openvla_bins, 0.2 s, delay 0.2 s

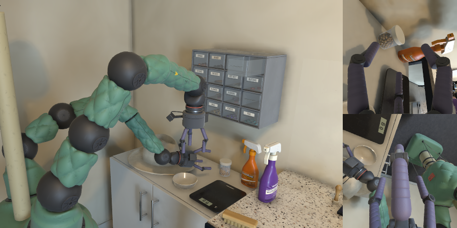R 80 130 1074, -2 96 29, 15 29 -95, 76. L 175 229 1393, 89 14 44, 24 -95 -19, 83. Camera 722, 2 -96 -29

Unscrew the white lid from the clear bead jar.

128 128 128 128 128 128 189 132 129 131 128 128 128 207
